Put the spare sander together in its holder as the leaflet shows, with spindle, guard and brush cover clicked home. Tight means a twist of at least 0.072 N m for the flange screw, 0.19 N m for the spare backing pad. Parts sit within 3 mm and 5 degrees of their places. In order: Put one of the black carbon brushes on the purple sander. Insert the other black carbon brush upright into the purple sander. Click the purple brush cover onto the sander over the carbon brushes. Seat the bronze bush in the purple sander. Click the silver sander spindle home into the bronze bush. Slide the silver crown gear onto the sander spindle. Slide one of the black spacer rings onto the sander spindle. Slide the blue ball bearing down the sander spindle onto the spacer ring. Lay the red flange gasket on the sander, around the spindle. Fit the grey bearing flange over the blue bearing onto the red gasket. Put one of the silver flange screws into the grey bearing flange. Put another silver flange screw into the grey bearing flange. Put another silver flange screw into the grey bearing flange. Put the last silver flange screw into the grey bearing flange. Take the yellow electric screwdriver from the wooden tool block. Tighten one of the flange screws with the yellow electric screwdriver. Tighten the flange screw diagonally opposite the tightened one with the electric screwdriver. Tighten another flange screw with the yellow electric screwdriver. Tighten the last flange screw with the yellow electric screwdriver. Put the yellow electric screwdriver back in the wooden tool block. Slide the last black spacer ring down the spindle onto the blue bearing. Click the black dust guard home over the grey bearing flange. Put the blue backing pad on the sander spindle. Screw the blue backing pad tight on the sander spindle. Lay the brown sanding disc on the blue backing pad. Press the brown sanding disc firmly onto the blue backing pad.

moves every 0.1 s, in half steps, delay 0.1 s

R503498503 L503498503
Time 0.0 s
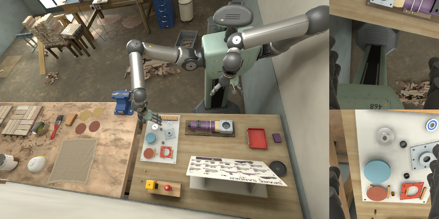C558 R421739365500600500600500502126t500425645i523574647m500574647r477574647e424645437 L542696382499600500400499498126t500576645i523426647m500426647r477426647e617618398

L499494499499502501500
L486480488491508505500
L466452475478518512500e488488519
L445416461464528517500e483480529
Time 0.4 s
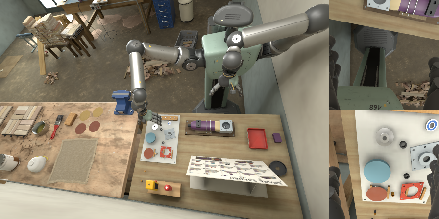C558 R421739365501600500600499502126t500425645i523574647m500574647r477574647e424645437 L540693379497600496400497503126t500576645i523426647m500426647r477426647e617617399

L431382452451538518500e480474543
L425354452440542518500e477472551
L428334463434544515500e477472557
L437324476433540510500e477474560
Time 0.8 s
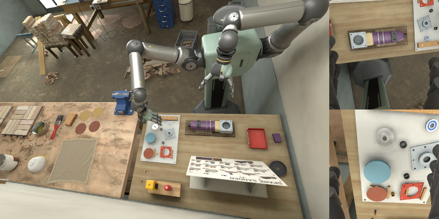C558 R421739365501600500600499502126t500425645i523574647m500574647r477574647e424645437 L524665368478590463406491533126t500576645i523426647m500426647r477426647e613612408

L449330490436536505500e477478557
L465354503443526501500e480484549
L477386508456518500500e484488536
L488430508472510499500e489494521
